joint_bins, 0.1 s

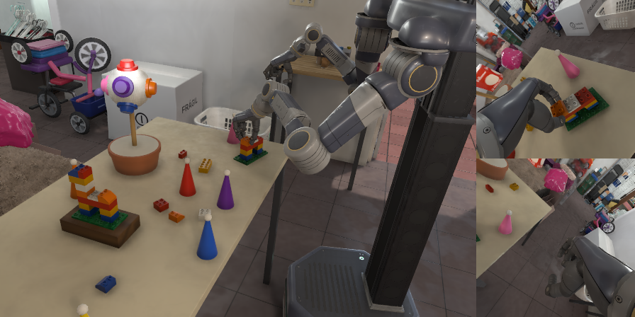R joints 100 40 -67 123 45 -92 6, 372 -392 950, 0 0 -100, 98 -18 0, 26, tips 16 19 107, 16 75 108, 6 44 74, -10 40 66, -21 39 60. L joints 12 49 -80 88 27 -65 36, 468 -90 833, 1 0 -100, -79 61 -1, 28, tips 15 -22 125, 24 -65 126, 6 -64 125, -10 -44 56, -22 -41 51. Torso joints 573. Base. Camera 407 1106 1422, 6 -87 -49, -99 -10 5

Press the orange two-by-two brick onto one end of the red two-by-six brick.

128 128 128 128 128 128 128 69 128 128 128 128 128 128 128 128 128 128 128 128 128 128 128 128 128 128 128 128 128 128 82 128 129 128 128 127 128 128 127 128 128 128 128 128 128 128 128 128 128 128
